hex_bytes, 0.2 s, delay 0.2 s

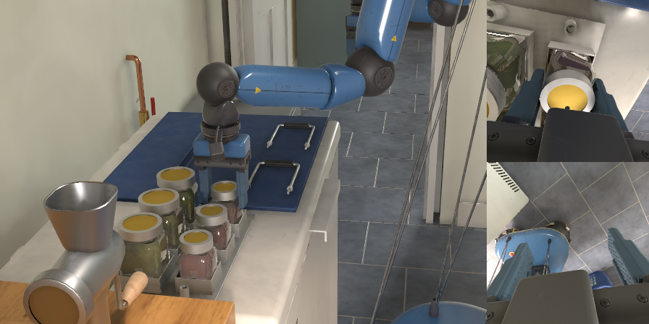R 320 592 2131, 0 100 0, 62 0 79, 94. L -62 608 1243, 0 100 0, 97 0 -23, 57. Base. Camera 677, -2 40 92, 100 5 0

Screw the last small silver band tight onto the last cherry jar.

800800800800800800000800800800800800721849800800800
